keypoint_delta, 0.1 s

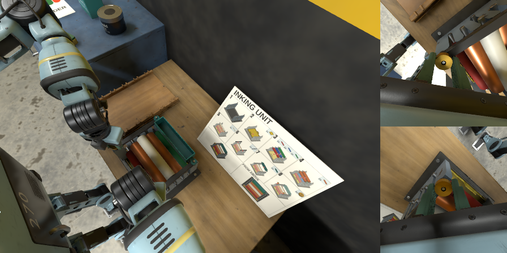R -100 598 49, 0 100 0, -100 0 -7, 29. L -243 597 218, 0 100 0, 99 0 -17, 29. Base. Camera 744, 4 89 45, 100 -4 0

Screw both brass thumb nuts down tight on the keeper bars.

R500499500496500485508500511 L500499501492500489509500512
